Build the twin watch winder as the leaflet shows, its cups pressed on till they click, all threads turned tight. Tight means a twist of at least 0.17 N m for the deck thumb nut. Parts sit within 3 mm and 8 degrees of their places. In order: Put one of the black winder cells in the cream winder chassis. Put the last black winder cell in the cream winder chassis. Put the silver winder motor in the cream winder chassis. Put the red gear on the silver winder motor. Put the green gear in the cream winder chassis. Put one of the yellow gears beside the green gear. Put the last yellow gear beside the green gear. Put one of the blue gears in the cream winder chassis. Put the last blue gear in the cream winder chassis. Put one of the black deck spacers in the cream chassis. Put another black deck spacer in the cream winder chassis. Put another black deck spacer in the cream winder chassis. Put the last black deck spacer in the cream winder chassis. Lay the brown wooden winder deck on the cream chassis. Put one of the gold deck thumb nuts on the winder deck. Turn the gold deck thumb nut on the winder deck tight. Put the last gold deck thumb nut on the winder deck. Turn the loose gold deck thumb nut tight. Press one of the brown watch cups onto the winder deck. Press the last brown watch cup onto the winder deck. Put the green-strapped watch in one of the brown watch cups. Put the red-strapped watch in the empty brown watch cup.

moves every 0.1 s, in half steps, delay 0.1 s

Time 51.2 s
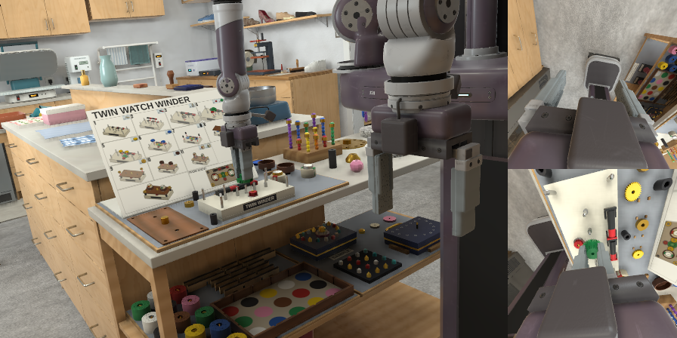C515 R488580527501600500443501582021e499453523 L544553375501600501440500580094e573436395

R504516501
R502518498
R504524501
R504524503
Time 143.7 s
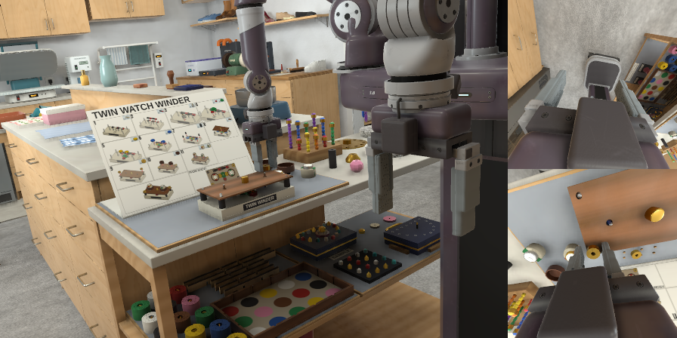C515 R502581550500600500416500445036e508454544 L544553375501600501440500580094e573436395

R500498500
R500496502500500500486
hold
hold
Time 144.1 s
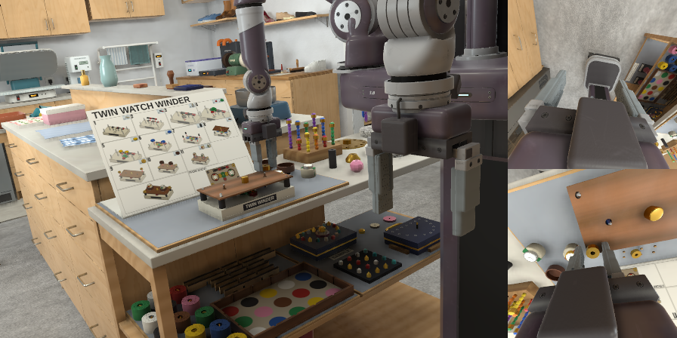C515 R501581550500600500416500445024e508454544 L544553375501600501440500580094e573436395

R502498498
R502498498500508500500
R502498498500546500500
R502498498500586500500
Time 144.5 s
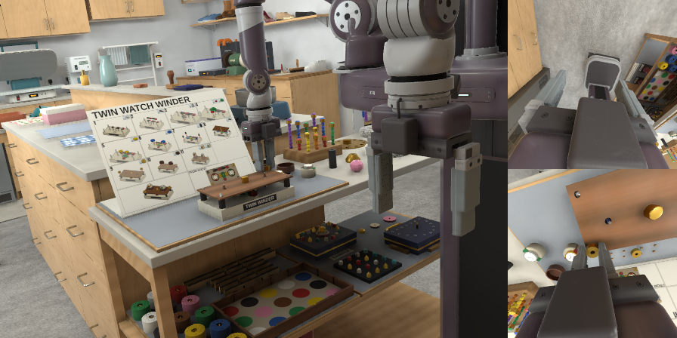C515 R501581550500600500412500452024e508454544 L544553375501600501440500580094e573436394

R502498498500604500500
R502498498500608500500
R502498498500608500500
R502498498500606500500
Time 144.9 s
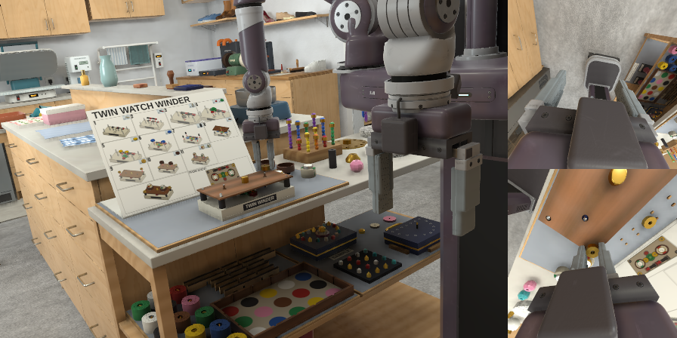C515 R501581550500600500402500519024e508454544 L544553375501600501440500580094e573436394

R500498498500604500500e505502493 Le498500500
R500498498500604500500e500500498
R500498498500606500500 Le500498500
R500498498500606500500
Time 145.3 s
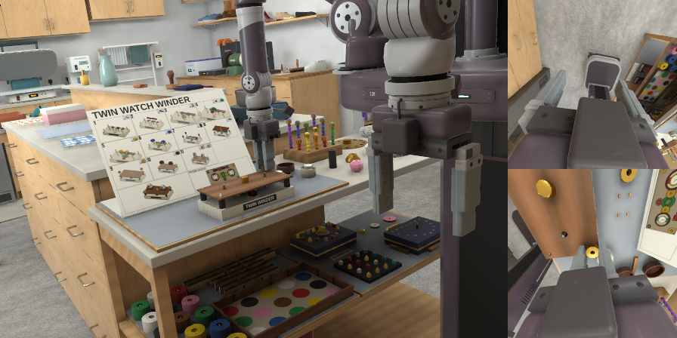C515 R501581550500600500455500589024e508454544 L544553375501600501440500580094e573435394

R500498498500606500500
R500498498500608500500
R500498498500606500500
R500498498500606500500
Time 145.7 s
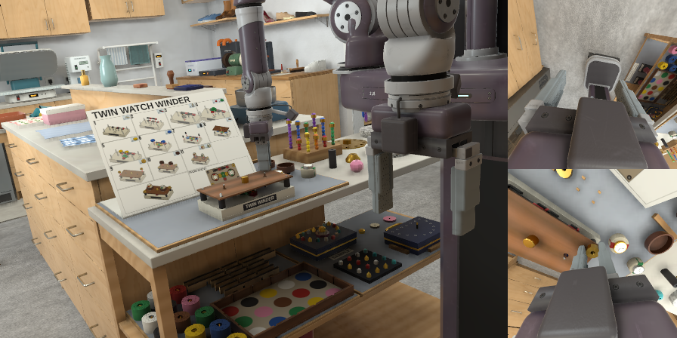C515 R501581550500600500535500594024e508454544 L544553375501600501440500580094e573436394

R500498498500608500500
R500498498500606502500
R500498498500604502500
R500498498498604502500
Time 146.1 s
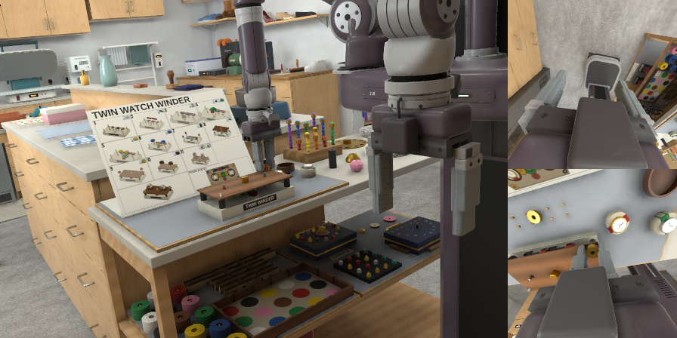C515 R502581550500600501593500537024e508454544 L544553375501600501440500580094e573436394

R500498498498606502500
R498496498500608500500
R498496498500606500500
R498498498500606502500
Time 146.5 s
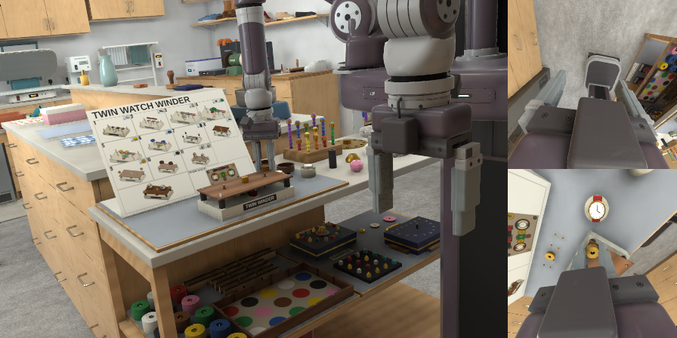C515 R502581550501600500594499467024e508454544 L544553375501600501440500580094e573436394

R498498500500606502500
R498496500500606502500
R500496500500606502500
R500496500500606502500
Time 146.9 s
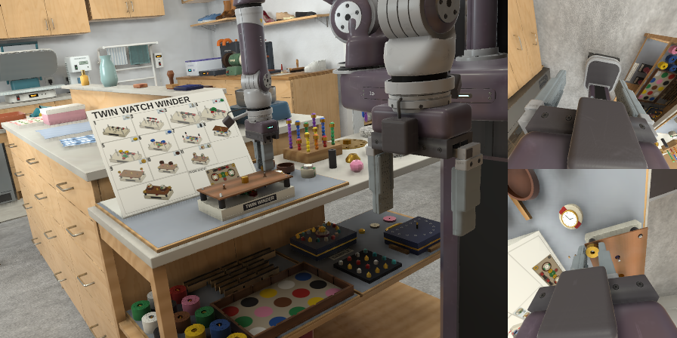C515 R502581550501600500530500405024e508454544 L544553375501600501440500580094e573436394

R500496500500606502500
R500496500500600502500
R500496498500560500500
R500496498500520500500
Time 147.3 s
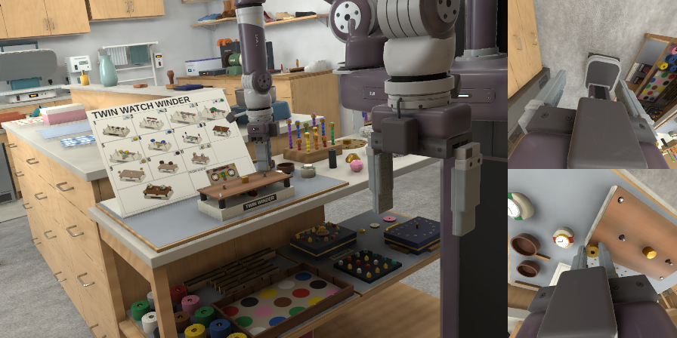C515 R502581550500600500457500410024e508454544 L544553375501600501440500580094e573436394

hold
hold
R500496498500498502512
hold
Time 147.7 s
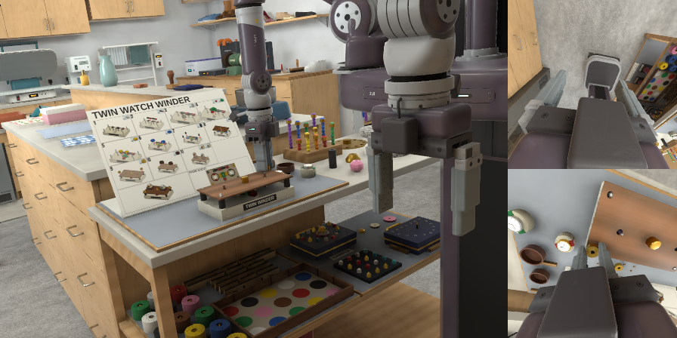C515 R501581550500600500453500412035e508454544 L544553375501600501440500580094e573436394

hold
hold
R502500500500492500500
R502500500502454500500
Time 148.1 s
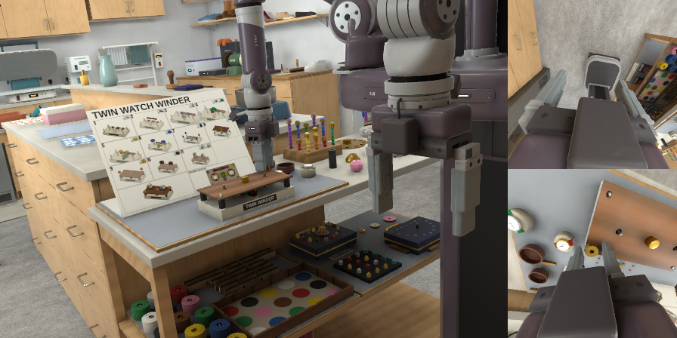C515 R501581550500600500454500411036e508454544 L544553375501600501440500580094e573436394

R502498498502412500500
R502496498500394500500
R502498498500392500500
R504500499500392500500
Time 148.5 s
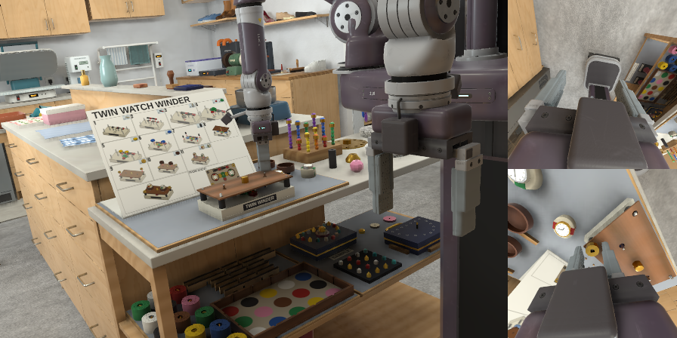C515 R501581550500600500527500404036e508454544 L544553375501600501440500580094e573436394

R502498500500394500500
R504498499500396500500
R504498499500394500500
R502496498500392500500
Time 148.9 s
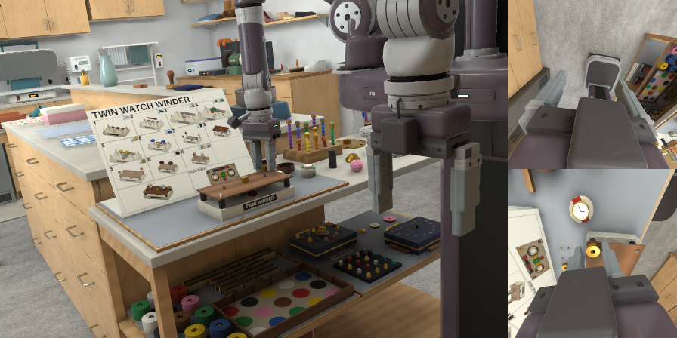C515 R501581550500600500589500455036e508454544 L544553375501600501440500580094e573436394

R502498498500394500500
R502500500500394500500
R502498500502394500500
R504498499502394500500
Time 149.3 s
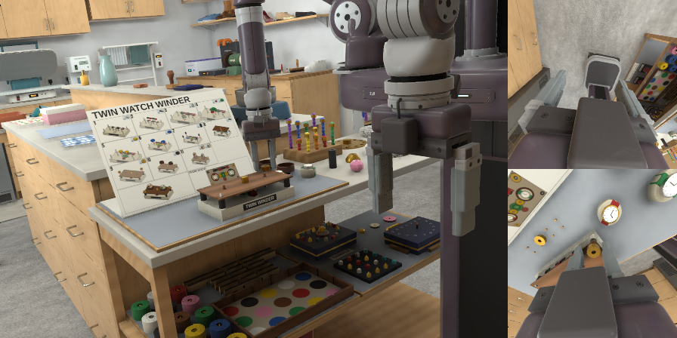C515 R501581550500600500594500535036e508454544 L544553375501600501440500580094e573436394

R504498499500394500500
R502498498500394500500
R502498498500394500500
R502498500500396500500
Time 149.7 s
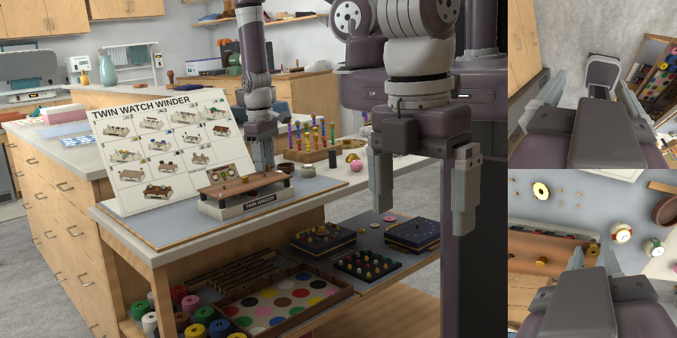C515 R501581550500600500547500588036e508454544 L544553375501600501440500580094e573436394

R504498499500396500500
R504498499500396500500
R504498501500394500500
R502498500500392500500
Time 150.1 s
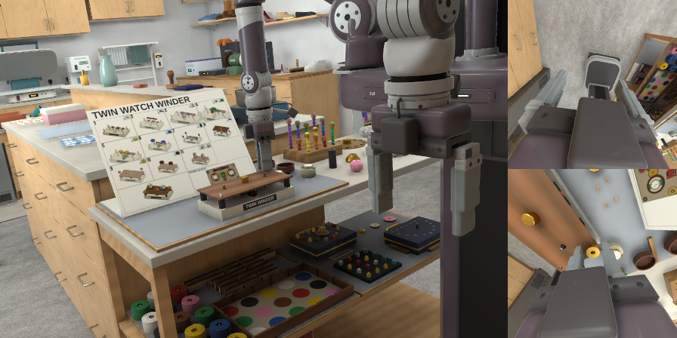C515 R501581550500600500459500591036e508454544 L544553375501600501440500580094e573436394

R502498500500394500500
R502498500500394500500
R502498500500394500500
R502498500500392500500
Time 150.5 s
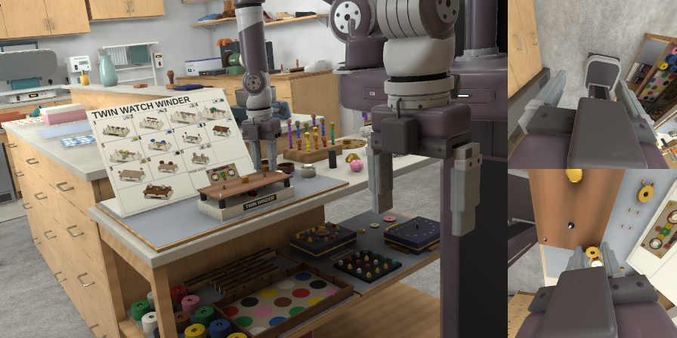C515 R501581550500600500405501532036e508454544 L544553375501600501440500580094e573436394

R502496500500394500500
R502496500500394500500
R502498498500402500500
R502498498500440500500
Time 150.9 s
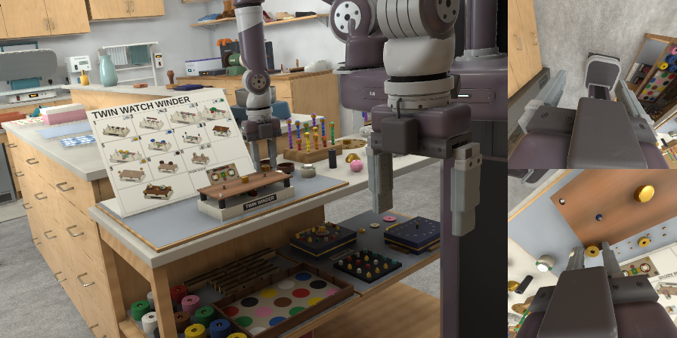C515 R501581550501600500411500454036e508454544 L544553375501600501440500580094e573436394

hold
R502498500500498502500
hold
hold
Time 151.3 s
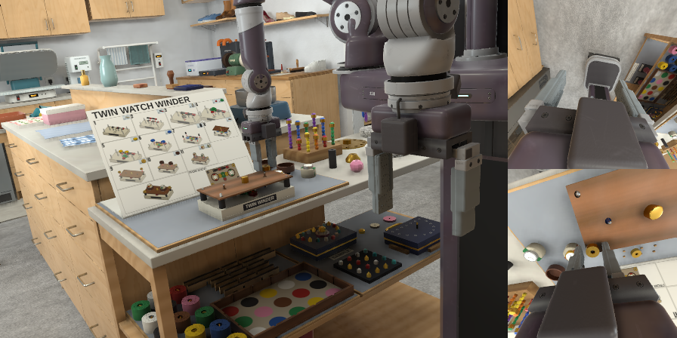C515 R501581550500600499416500446036e508454544 L544553375501600501440500580094e573436394

R502500500502502500486
R502500498502508500500
R502498498500546500500
R502498498500586500500
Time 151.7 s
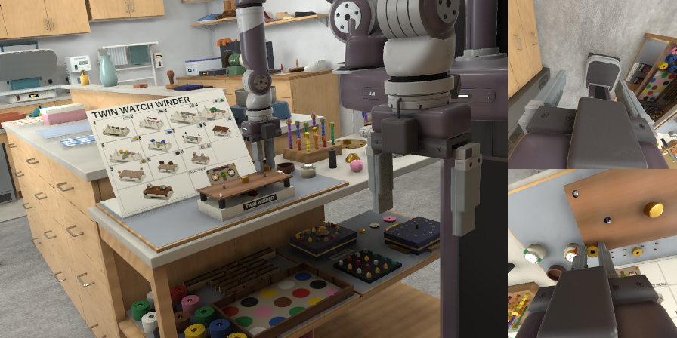C515 R501581550500600500412500452024e508454544 L544553375501600501440500580094e573436394

R502498498500604500500
R502498498500608500500
R503498496500606502500
R501498496500608502500
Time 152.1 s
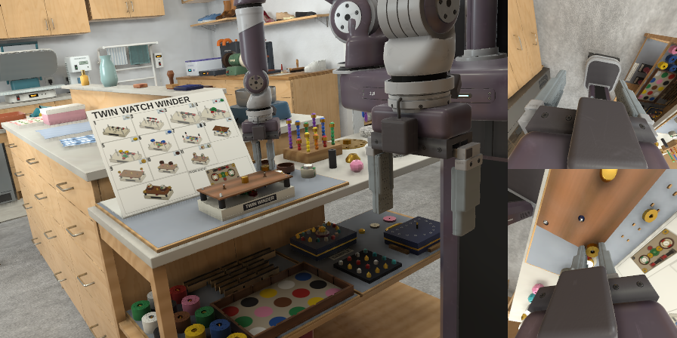C515 R501581550500600500408500538024e508454544 L544553375501600501440500580094e573436394

R500498498500608500500
R500498498500604500500
R500498498500606502500
R500498498500606502500e505500495 Le498500500
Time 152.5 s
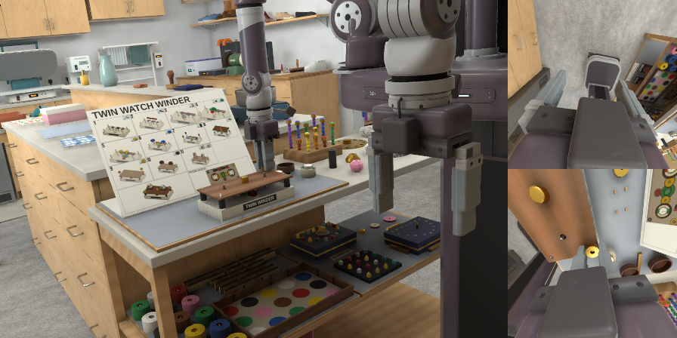C515 R502581550501600500456500590024e508454544 L544553375501600501440500580094e573436394

R500498498500606500500
R498498498500606500500
R498498498502608500500
R500498500502608500500
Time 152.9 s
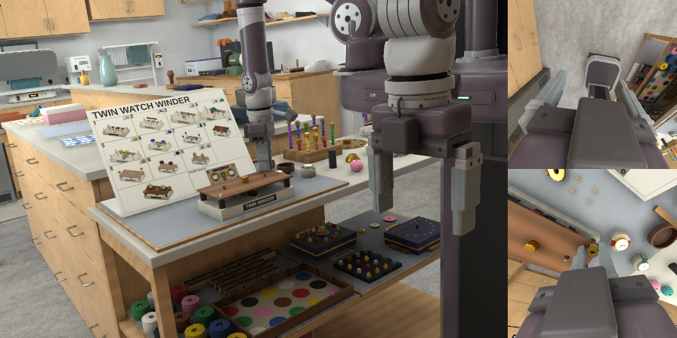C515 R502581550500600500546500589024e508454544 L544553375501600501440500580094e573435394

R500498500500606500500
R500498500500606500500
R500498500500606500500
R500498500500608500500
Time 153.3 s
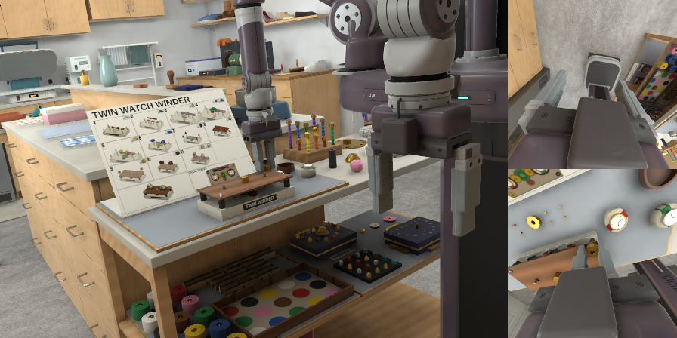C515 R502581550501600500596499528024e507454544 L544553375501600501440500580094e573436394

R500498500500606502500
R500498500500606502500e504500499
R500498500500608500500e502500500
R502498500500606500500e500498500
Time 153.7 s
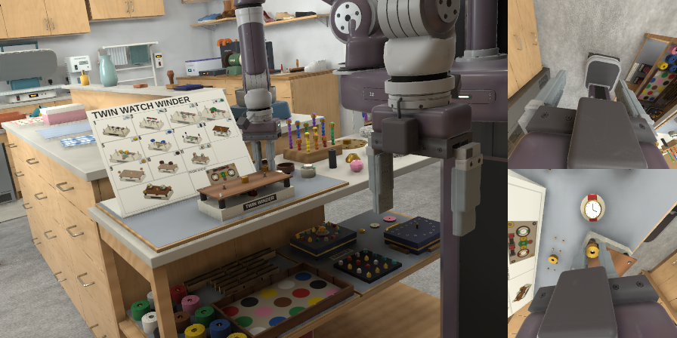C515 R502581550501600500585499447024e507454544 L544553375501600501440500580094e572435394

R502498500500604500500e502498498
R502496500500606500500e502500498
R502496500500606500500e500500498
R502496500502608500500e500500498
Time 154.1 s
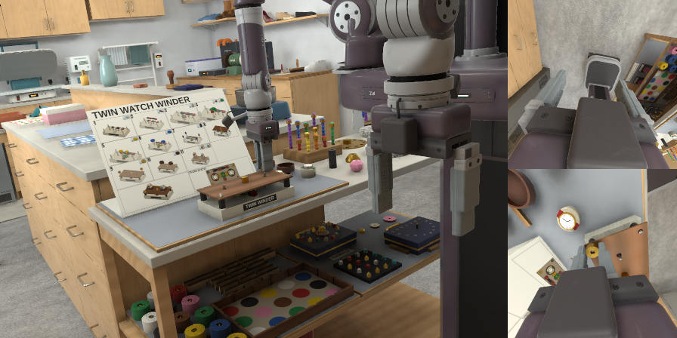C515 R502581550501600500530499405024e508454544 L544553375501600501440500580094e572435394

R502496498502606500500e500500498
R502496498500598500500e502500498
R502496498500562500500e500500500
Re537508467
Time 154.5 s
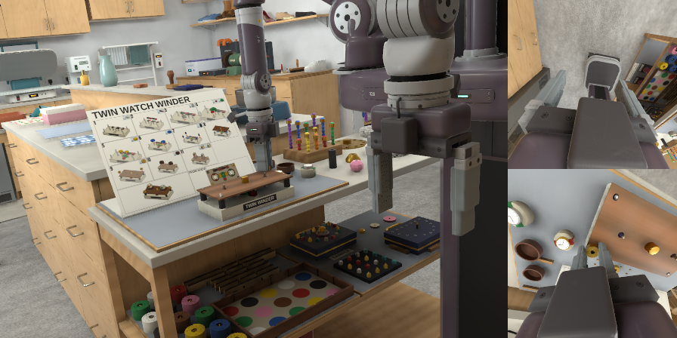C515 R502581550501600500454500411024e508454544 L544553375501600501440500580094e572435394

Re537508467
Re539508467
hold
hold
R502496498500500500512
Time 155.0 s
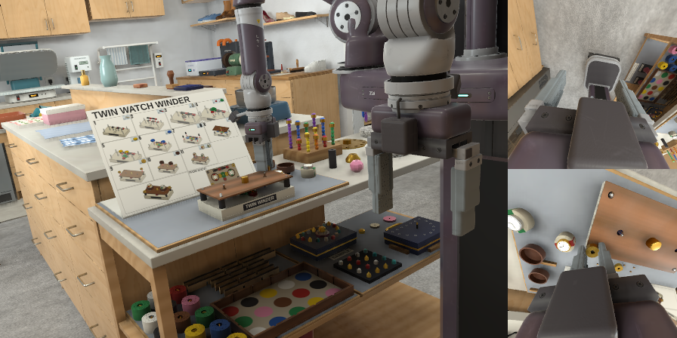C515 R502581550501600500454501411024e508454544 L544553375501600501440500580094e572435394

hold
hold
hold
R502500498500492502500
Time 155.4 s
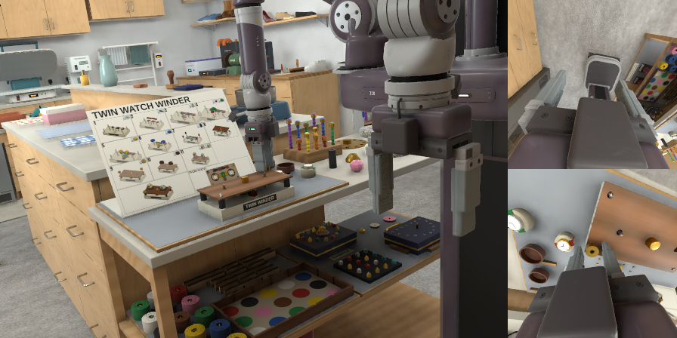C515 R502581550501600500454501411036e507454544 L544553375501600501440500580094e572435394

R502500498500454500500
R504498501500414500500
R504498501500396500500
R502498498500394500500
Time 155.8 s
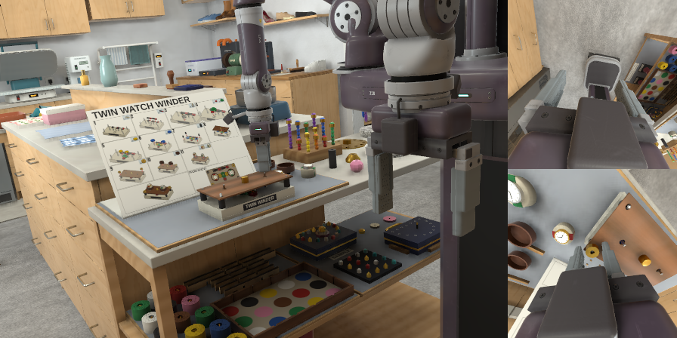C515 R502581550501600500497500400036e508454544 L544553375501600501440500580094e572435394

R502496498500394500500
R502496498498394500500
R502498500498394500500
R504500501500394500500
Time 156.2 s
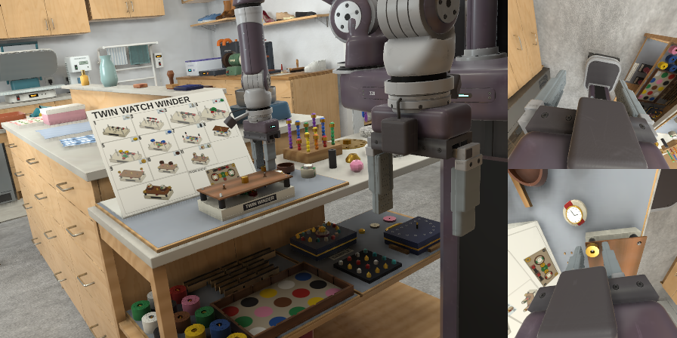C515 R502581550501600500571499430036e507454544 L544553375501600501440500580094e572435394

R502498498500394500500
R502498498500394500500
R504498499500394500500
R504498501498394500500
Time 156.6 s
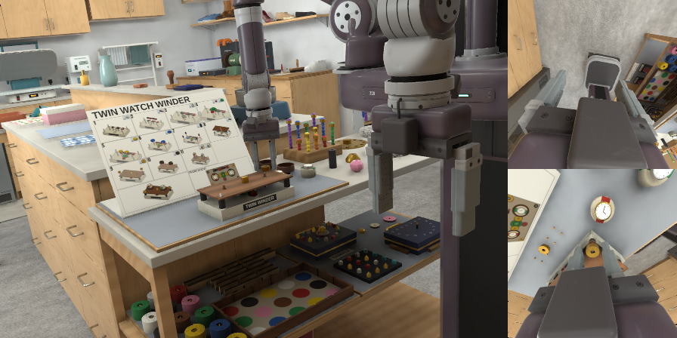C515 R502581550501600500599499515036e507454544 L544553375501600501440500580094e572435394

R502498500498394500500
R502500498500394500500
R502498498500394500500
R504498499500396500500
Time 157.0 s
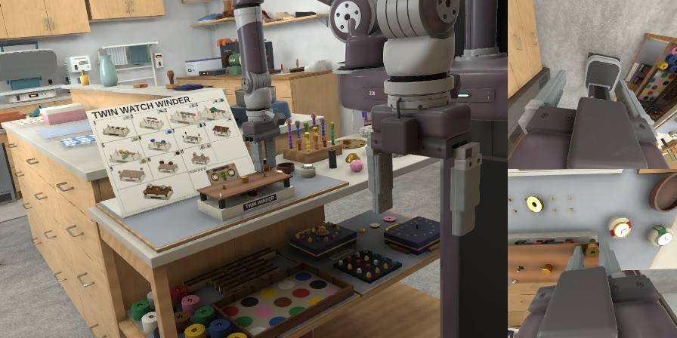C515 R501581550501600500557500582036e507454545 L544553375501600501440500580094e572435394

R504498499500394500500e493500507 Le502500500
R502498498500394500500
R502500500500394500500
R502498498500394500500
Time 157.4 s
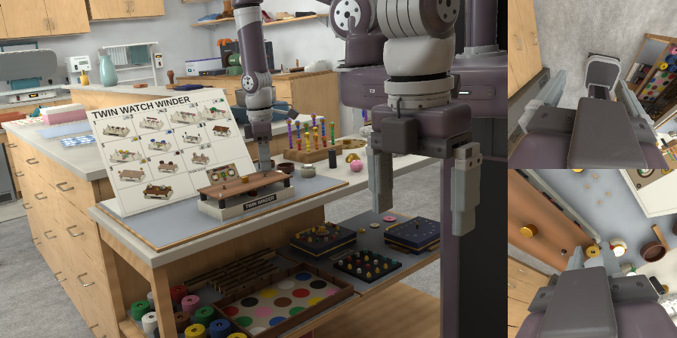C515 R502581550500600499488501599036e506454546 L544553375501600501440500580094e572435394

R502496498500394500500
R502498500502392500500
R502498500502394500500
R502498500500394500500
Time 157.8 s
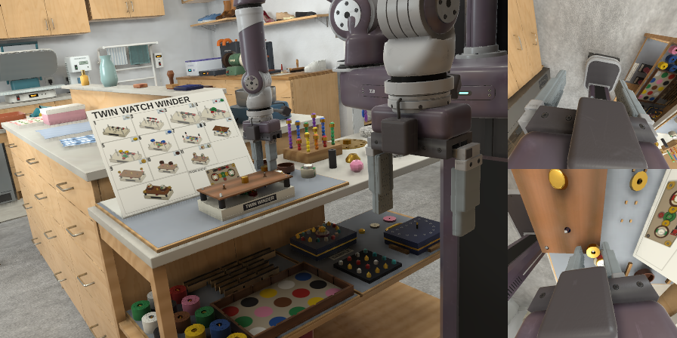C515 R502581550501600500413501550036e508454544 L544553375501600501440500580094e572435394

R502498500500396500500e495500505
R502498500500396500500e500500500
R500496500500394500500
R502496498500400500500e500500500
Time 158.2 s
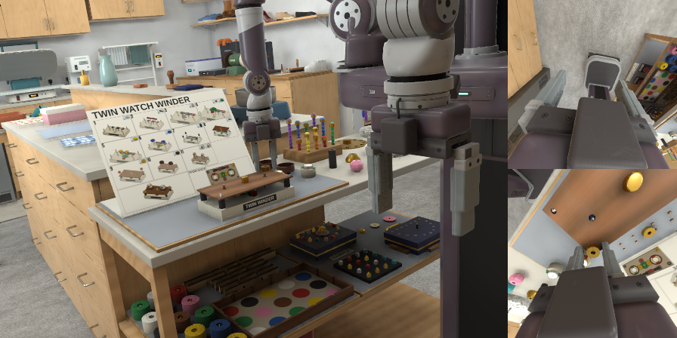C515 R502581550501600500402501481036e508454544 L544553375501600501440500580094e572435394

R502498498500440500500e502502500
Re479498519
Re479498521
Re481498519
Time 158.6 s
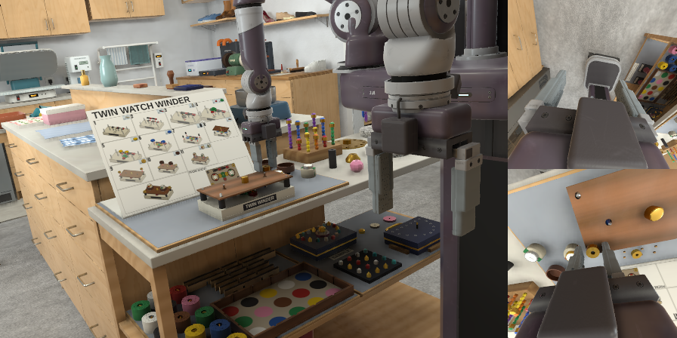C515 R502581550501600500416501446036e508454544 L544553375501600501440500580094e573435394

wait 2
R502498500500500500486
R502498500500508500500
R502498500500546500500
R502498500500586500500
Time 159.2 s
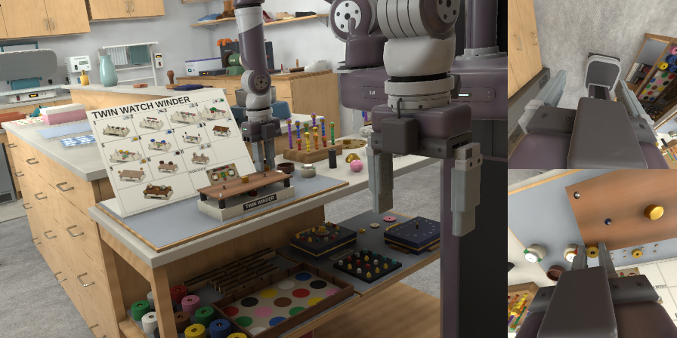C515 R501581550501600500412501453024e507454544 L544553375501600501440500580094e573436394

R502498500500602500500
R502498500502606500500
R502498500502608500500
R502498498502608500500
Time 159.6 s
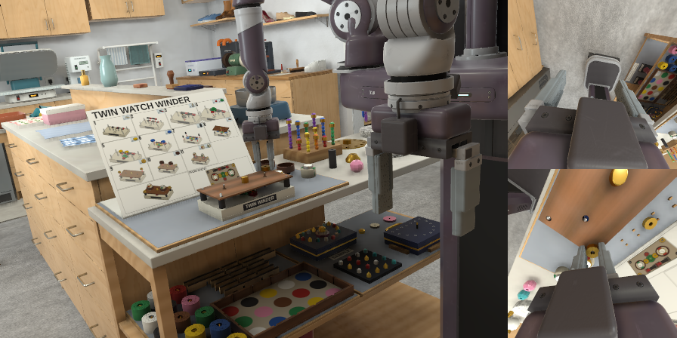C515 R501581550501600500404501528024e508454544 L544553375501600501440500580094e573435394

R502498498500606500500
R502498498500604500500
R502498498500606500500
R502498498500606500500e509502493 Le498500500
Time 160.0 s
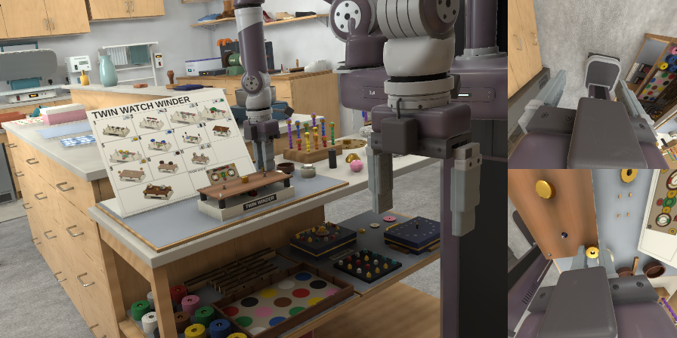C515 R501581550501600499447501585024e508454544 L544553375501600501440500580094e573435394

R502498498500606500500
R502498498500606500500
R502498498500604500500
R502498498500608498500
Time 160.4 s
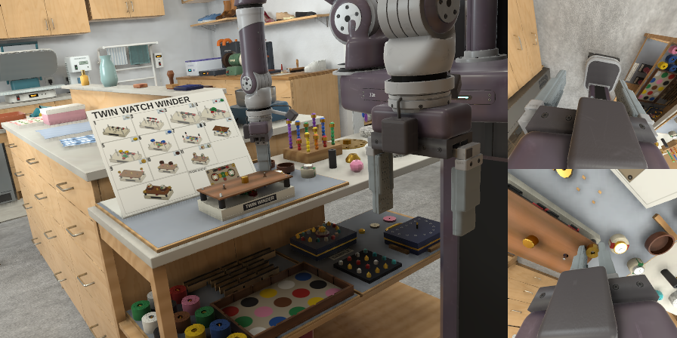C515 R501582550500600499535500594024e508455544 L544553375501600501440500580094e573435394

R502498498500606498500
R502498498502606498500
R502498498502606500500
R503498496500606500500
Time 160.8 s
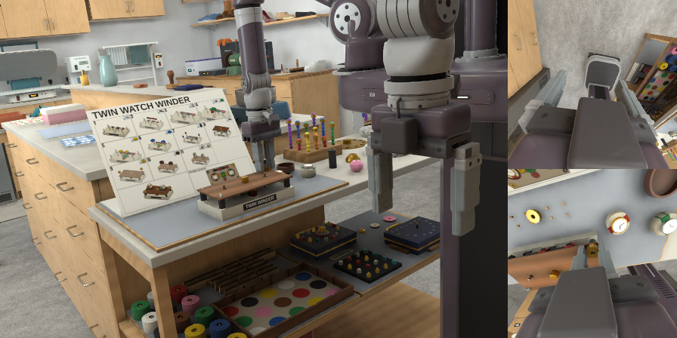C515 R501581550501600500593499538024e507454545 L544553375501600501440500580094e573435394

R503498496500606500500
R502498498500606500500e500498502
R502498498500606500500e500500502
R502498498500604500500e500500500
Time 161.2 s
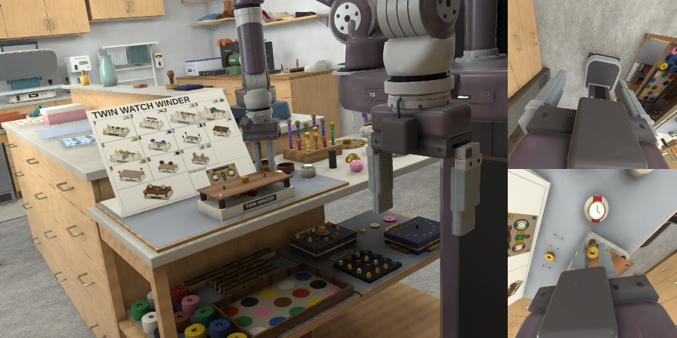C515 R502582550501600500594499467024e507454545 L544553375501600501440500580094e573435394

R500498498500604500500e500498500
R500498498500606500500e500498498
R500498498502606500500
R500498498502604500500e502498498
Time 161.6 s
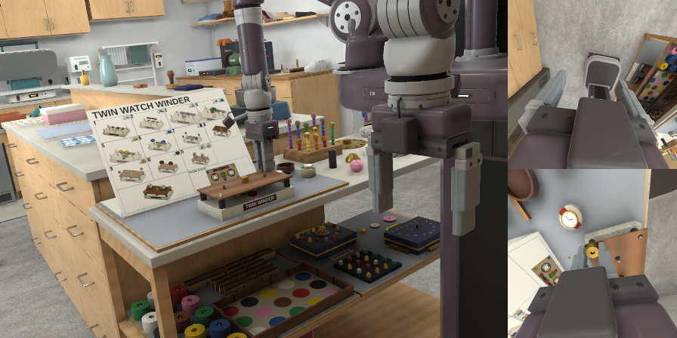C515 R502582550502600500531499405024e507454545 L544553375501600501440500580094e572435394

R502498498500604500500e502498500
R502496498500598500500e500498500
R502496498500562500500e500498500
Re537508467
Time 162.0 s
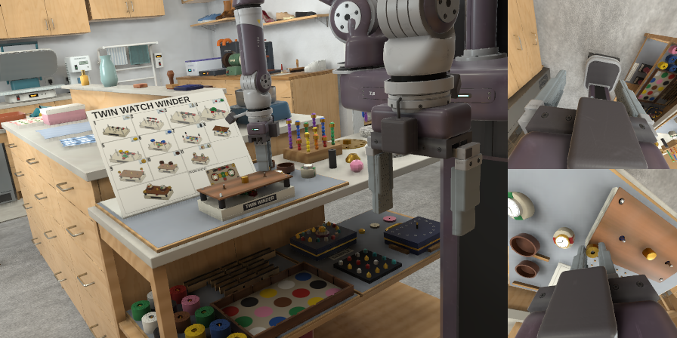C515 R502582550502600499458500409024e507454545 L544553375501600501440500580094e572435394

Re537508467
Re537508467
hold
hold
R502496498500500500512
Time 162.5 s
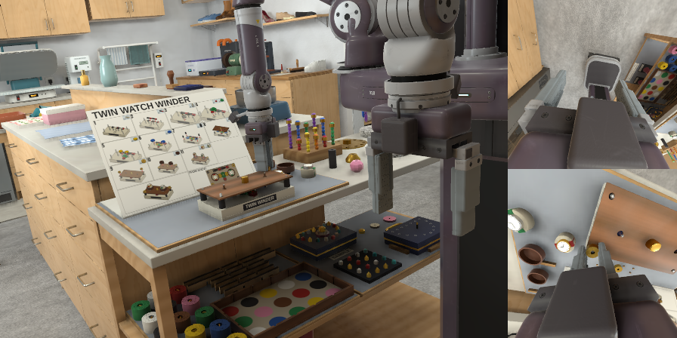C515 R502582550502600499455500411024e507454545 L544553375501600501440500580094e572435394

hold
hold
R502500498
R502500498500492502500
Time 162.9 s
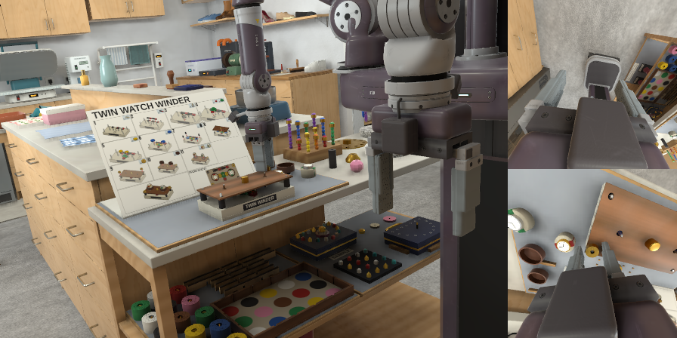C515 R502581550502600499455500411036e507454545 L544553375501600501440500580094e572435394

R502498500500454502500
R502496500500414500500
R504498499500398500500
R502500498500394500500
